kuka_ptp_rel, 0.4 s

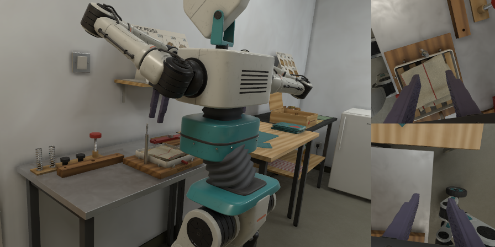R joints 122 106 -95 134 -77 114 -57, 235 -419 237, 0 0 -100, -100 3 0, 50. L joints 120 17 -102 122 -77 77 6, 339 32 221, 19 3 -98, 98 -9 18, 46. Torso joints 361. Base. Camera -505 806 450, 65 -73 -21, -74 -67 7

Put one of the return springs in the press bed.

L: PTP_REL {A1 -0.03, A2 12.89, A3 -1.71, A4 -2.81, A5 -2.80, A6 6.94, A7 -29.88}
